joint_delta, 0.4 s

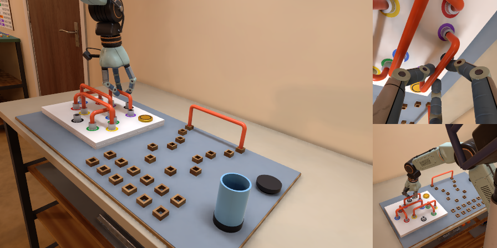R joints -20 30 89 -9 46 24, 537 181 98, 15 -1 -99, 99 1 15, 24, tips 0 -8 146, 20 15 147, -21 15 147. Torso joints 256. Base. Camera 51 -501 362, 72 57 -40, 65 -75 9

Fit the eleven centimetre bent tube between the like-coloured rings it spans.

R501511506496482504485t500506497i500496499m500496499 B500500500
